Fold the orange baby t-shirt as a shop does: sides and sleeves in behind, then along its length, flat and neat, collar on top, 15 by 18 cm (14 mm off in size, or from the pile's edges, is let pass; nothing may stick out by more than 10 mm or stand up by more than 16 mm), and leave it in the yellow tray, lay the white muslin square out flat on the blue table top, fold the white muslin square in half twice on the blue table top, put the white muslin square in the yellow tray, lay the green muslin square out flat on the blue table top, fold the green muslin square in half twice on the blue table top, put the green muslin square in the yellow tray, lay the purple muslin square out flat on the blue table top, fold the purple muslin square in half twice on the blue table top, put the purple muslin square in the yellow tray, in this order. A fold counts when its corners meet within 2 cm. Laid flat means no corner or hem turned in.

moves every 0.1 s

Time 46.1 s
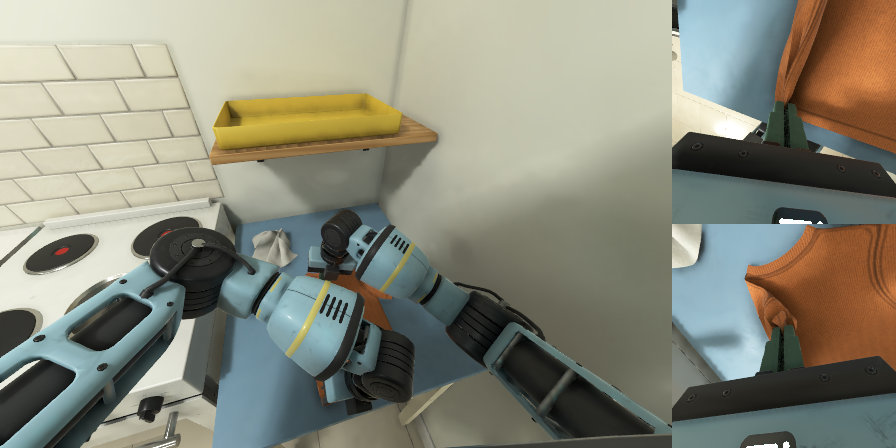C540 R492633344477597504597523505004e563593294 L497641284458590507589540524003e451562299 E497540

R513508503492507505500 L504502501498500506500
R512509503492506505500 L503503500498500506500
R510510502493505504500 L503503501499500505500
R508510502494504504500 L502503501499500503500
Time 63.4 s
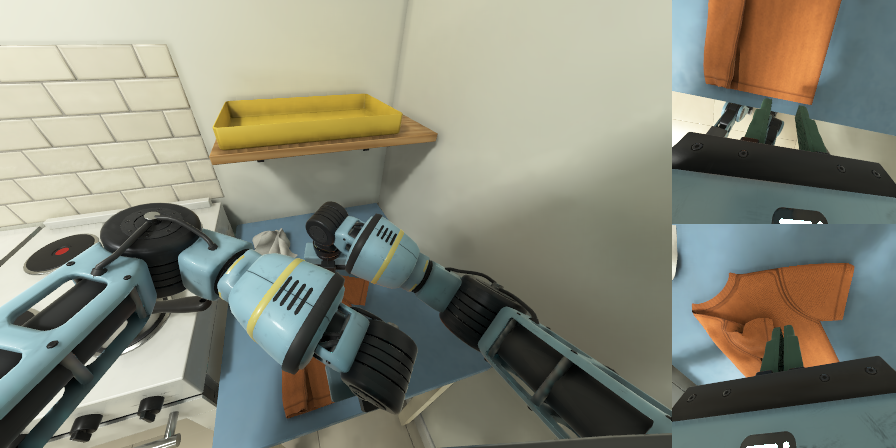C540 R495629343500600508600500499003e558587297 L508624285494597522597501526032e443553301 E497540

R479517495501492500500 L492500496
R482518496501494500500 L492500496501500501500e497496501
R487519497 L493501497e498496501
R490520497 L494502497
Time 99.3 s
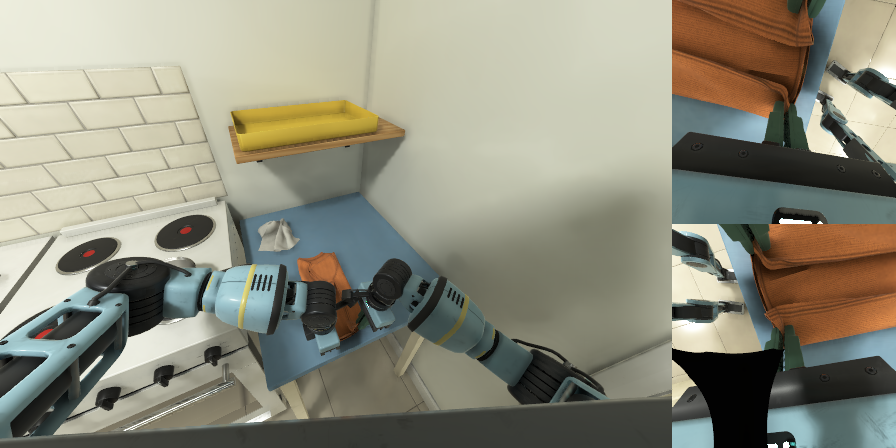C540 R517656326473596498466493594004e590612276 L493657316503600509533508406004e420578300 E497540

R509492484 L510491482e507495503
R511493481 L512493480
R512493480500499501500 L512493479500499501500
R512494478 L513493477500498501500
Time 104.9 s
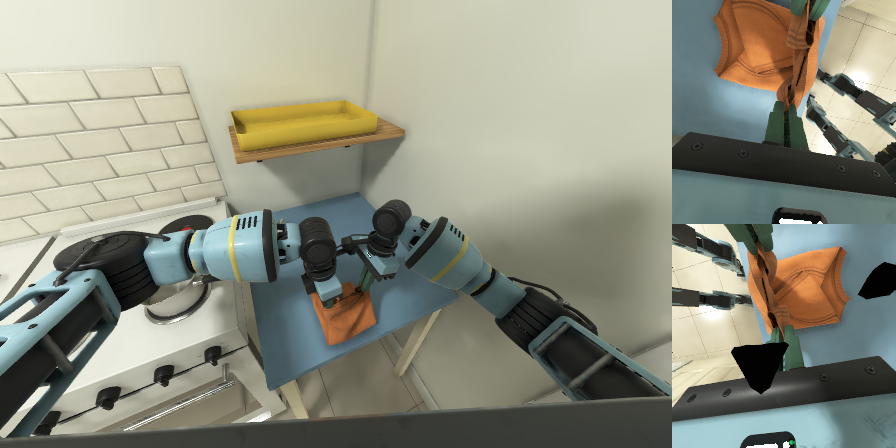C540 R519628337478596485459505591004e587594296 L495628327508600499540495409004e418566304 E497540

Le503471506
Le504470505
Le506470504
Le508470504
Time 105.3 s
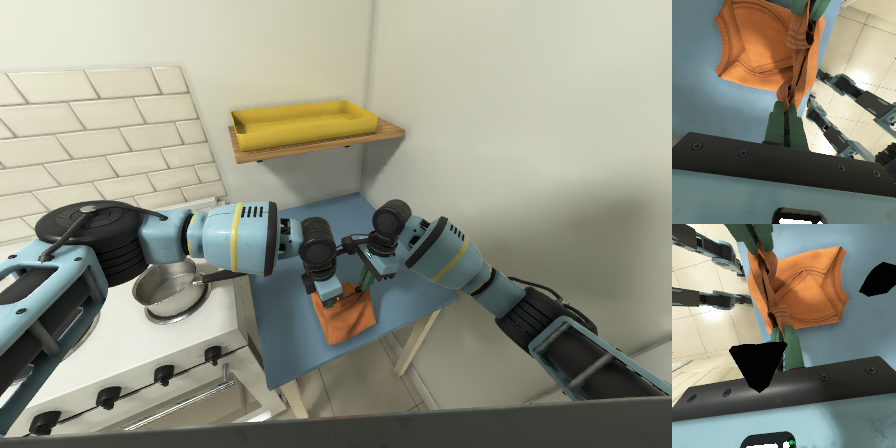C540 R519628337478596485459505591004e587594296 L495628327508600499540496409004e420553306 E497540

Le510471503
Le510472502
hold
L500500500e503493500
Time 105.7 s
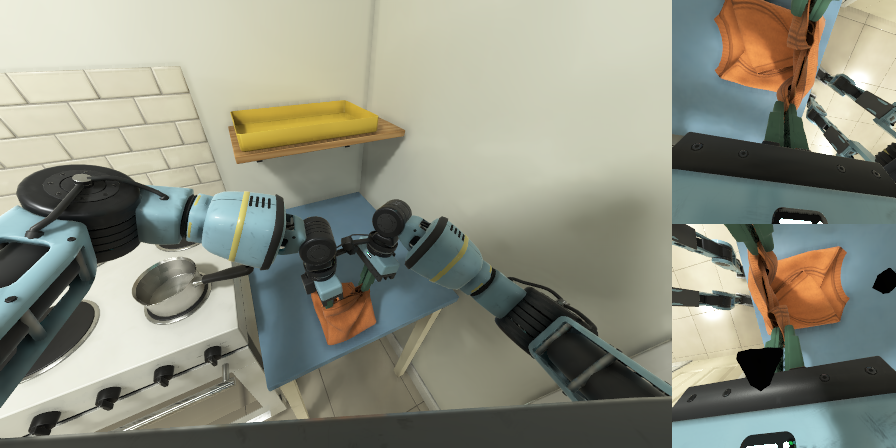C540 R518628337478596485459505591004e587594296 L495628326508600499540495409004e423543307 E497540

hold
hold
hold
hold
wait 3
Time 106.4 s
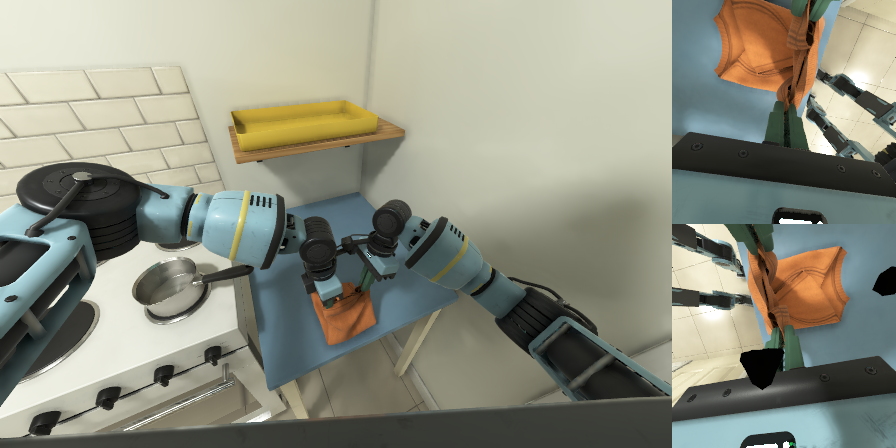C540 R518628337478596485459505591004e587594296 L495628327508600498540495409004e424542307 E497540

hold
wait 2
R499501503499500499500 L498501503499500500500
R497503506 L497503507
R496505509498500499500 L495505510498500499500
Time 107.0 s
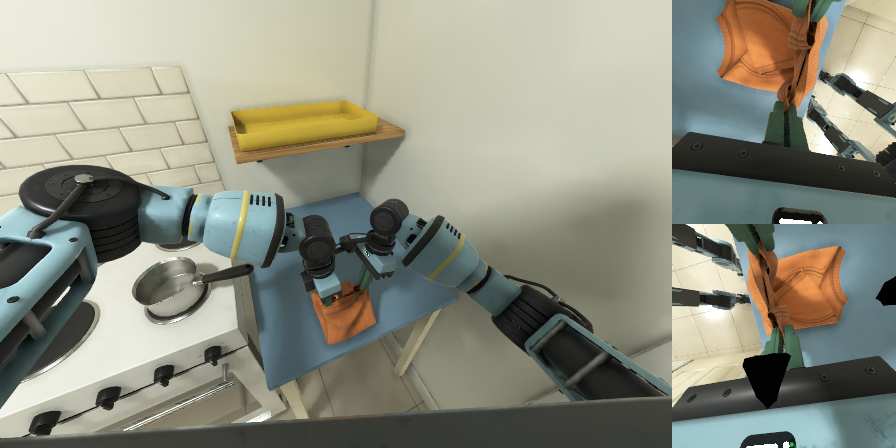C540 R518629339478596484459506591004e585593297 L494629328508600497540494409004e424543307 E497540

R496506510 L495506511498500499500
R495507511498500500500 L494507513498500500500
R494509512498500500500 L494508513497500500500
R494510513497500499500 L494509513497500500500
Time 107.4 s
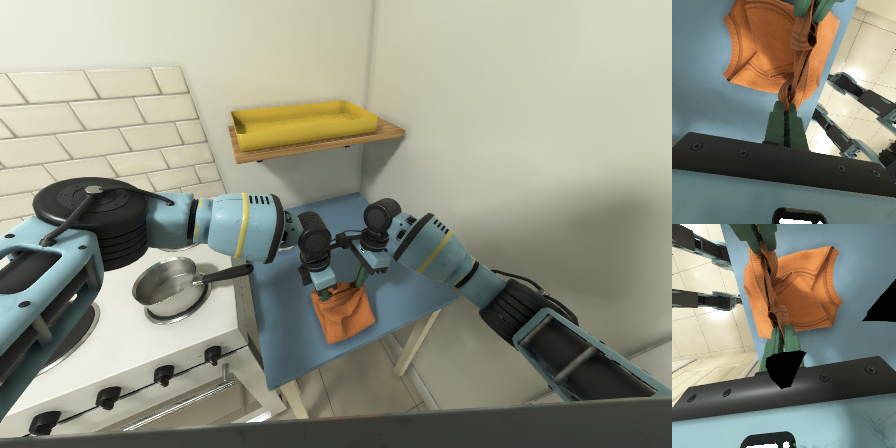C540 R515632344479596480459510591004e580592299 L492632334509599493540490409004e423547307 E497540

R494511513497500499500 L493510515497500500500
R494512513498500499500 L493512515497500500500
R494513513498501499500 L493513514497500500500
R494513513497501500500 L494514513497500500500
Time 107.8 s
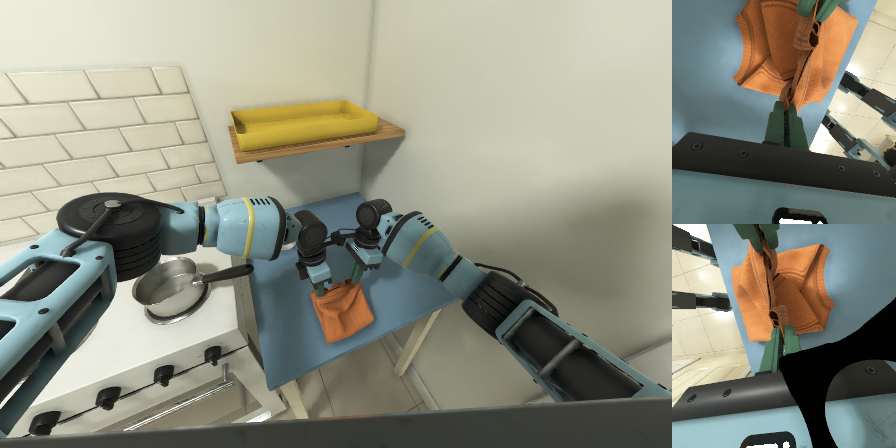C540 R513637349480595477460514591004e573590302 L489636339509599489540486409004e425553307 E497540

R494515512497500500500 L494515513497500500500
R495516512497500499500 L494517512497500500500e510513500
R496516511498500499500 L495516511497500499500
R497515508499500500500 L496516510
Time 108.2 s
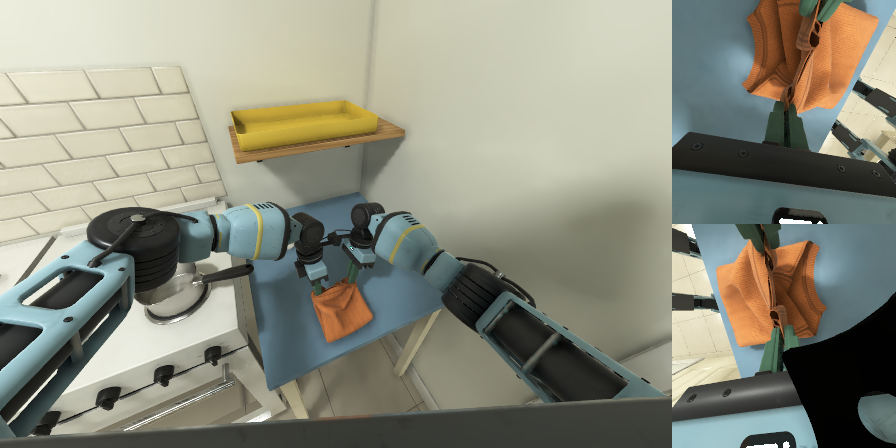C540 R511643354480594472460518590004e563587304 L487643345509598484540482410004e429559307 E497540

R497514506 L497516507
R498514505 L498514505
R498513504 L498513504
R499511503 L499511503
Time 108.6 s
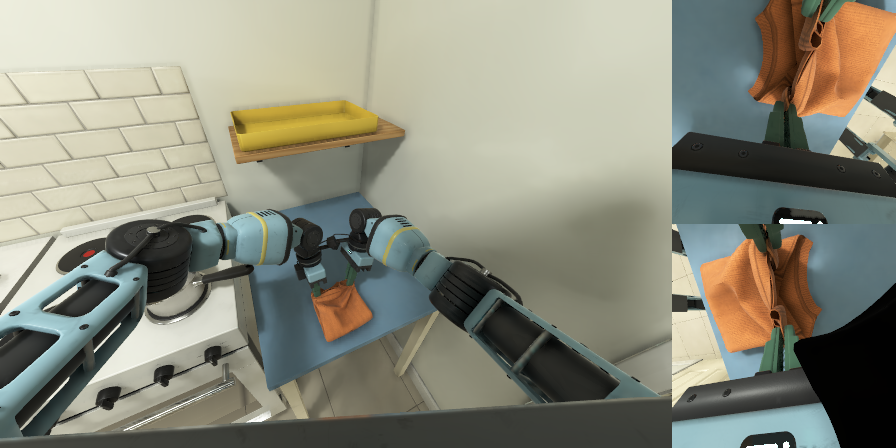C540 R510650356480594472460519590004e557586304 L486650347510598484540481410004e431564306 E497540

R499509502 L500510501
R500505501 L500505501
hold
hold
hold
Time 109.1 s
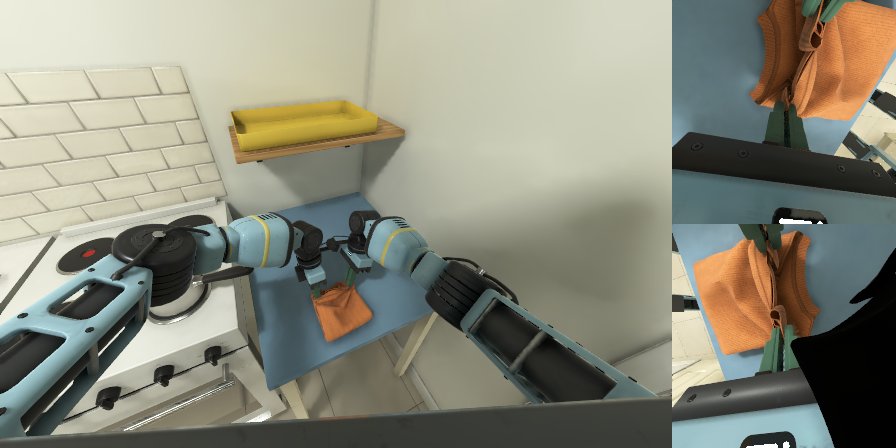C540 R510651357480594472460518590004e555586304 L486652348510598484540482410004e432566306 E497540

R501502498 L500502499499500500500
R501503497 L500503499
R501503497 L501503499
R501502497 L501502499
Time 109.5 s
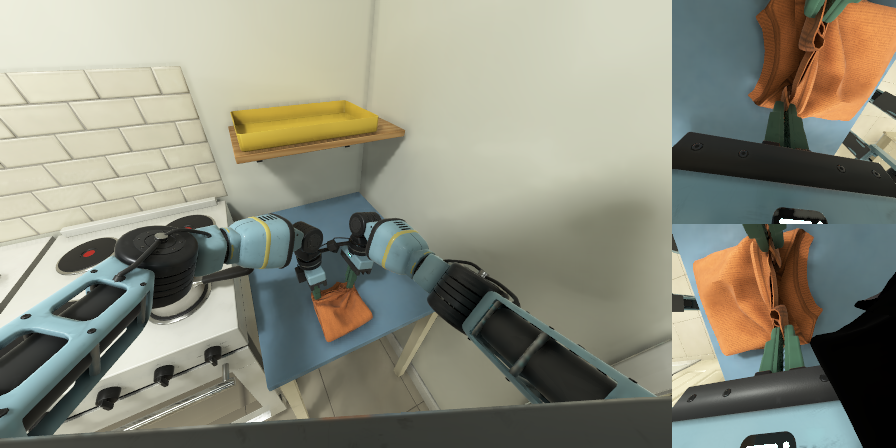C540 R510652356480594472460518590004e556587304 L486653348510598483540481410004e433567306 E497540

R501502497 L500502499
R501502499499500500500 L500502500500500500510
L499501501500500500503
R499499502500500500508 L499500502
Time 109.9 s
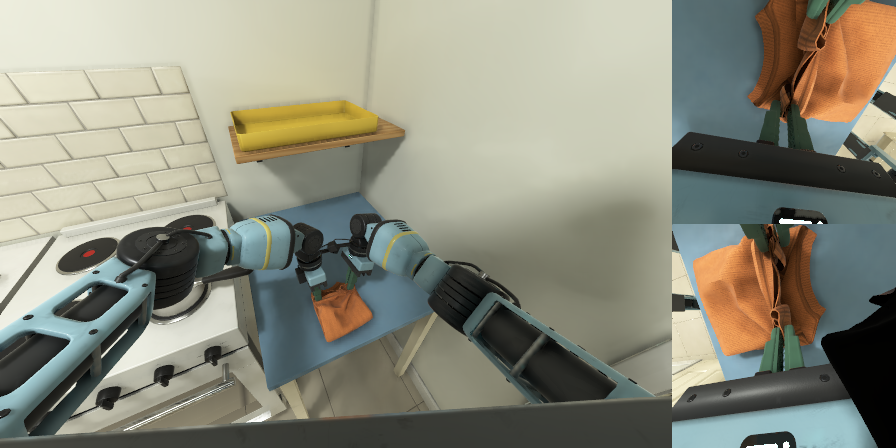C540 R510653355480594471460519590004e557587304 L486653347510598483539481410005e433567305 E497540

R498499503 L499499503500500500507
R498499503500500500512 L499498503500500500517
R498498503 L498498504
R498498504500500500508 L498498505500500500507
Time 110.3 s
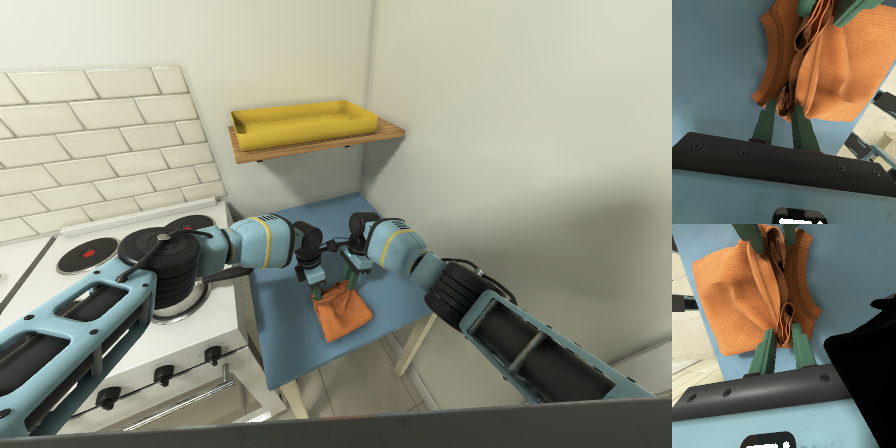C540 R510653356480594471460519590022e554586304 L485653349510598483540481410022e433567305 E497540

R498497505 L499498504
R499497504500500500505 L498497503500500500506
R499496503501500500500 L498495503501500501500
R499494503502500500504 L499493503502500501503
